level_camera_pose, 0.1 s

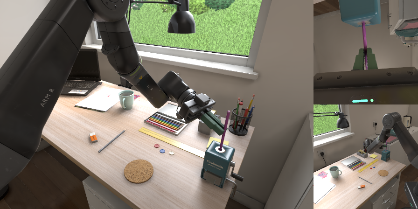R 187 295 415, 60 34 -73, 77 0 63, 6. Camera 1216, 0 46 89, 100 -1 0
R547574354560534427577500563006

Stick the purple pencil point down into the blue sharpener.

R547574354560534427577500563038
